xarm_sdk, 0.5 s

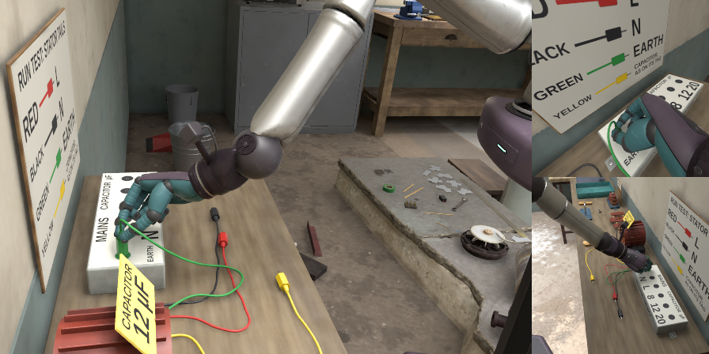R 739 253 90, 46 55 -70, 77 -64 1, 0, tips 17 38 123, 16 55 125, 7 43 72, -10 40 63, -21 39 58. Camera 491 869 509, 6 -90 -44, -99 -10 7
arm.set_servo_cartesian([738.9, 252.8, 90.3, 179.0, -45.6, 51.2])
arm.set_gripper_position(0)
arm.move_thumb(16.8, 38.2, 123.4)
arm.move_index(16.3, 54.7, 124.5)
arm.move_middle(6.6, 43.2, 71.9)
arm.move_ring(-10.1, 40.2, 63.2)
arm.move_little(-21.3, 38.9, 57.5)

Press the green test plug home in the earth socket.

arm.set_servo_cartesian([737.5, 253.8, 82.0, 179.8, -45.0, 50.8])
arm.set_gripper_position(1)
arm.move_thumb(16.6, 49.9, 119.5)
arm.move_index(18.1, 43.3, 120.1)
arm.move_middle(6.6, 43.3, 67.1)
arm.move_ring(-10.0, 41.2, 58.3)
arm.move_little(-20.9, 39.7, 53.6)
